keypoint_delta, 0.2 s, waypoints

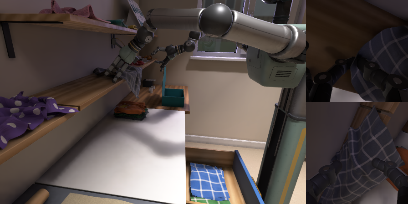R 17 106 1240, -93 34 17, 38 81 44, 45, tips 0 -32 145, 23 102 129, 0 30 146, -23 100 131. L -194 141 888, -68 72 12, -7 -22 97, 0, tips 0 8 144, 23 -77 145, 0 -6 147, -23 -83 144. Base. Camera 1268, 1 32 95, 100 -2 0

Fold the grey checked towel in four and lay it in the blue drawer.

R500500500502503501498496497t500500500i500500500m500500500r500503497 L489507485491489501490489501t500468478i500500500m500547459r500495496 B500500500
